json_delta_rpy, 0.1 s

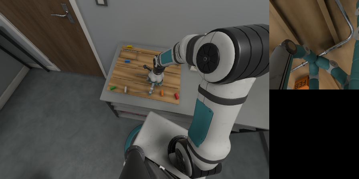R 419 286 32, 0 -1 -100, 44 -90 1, 2, tips 0 -7 133, 99 -32 140, 6 8 134, -6 8 134, -96 -31 142. Base. Camera -5 219 765, 37 21 -90, 49 -87 0

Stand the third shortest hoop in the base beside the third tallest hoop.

{"arm": {"position": {"x": -3.3, "y": 6.9, "z": 17.5}, "rotation": {"roll": 2.8, "pitch": 1.5, "yaw": 0.0}, "grip": 0.00, "little": {"little_x": 1.1, "little_y": 0.6, "little_z": 0.7}}}
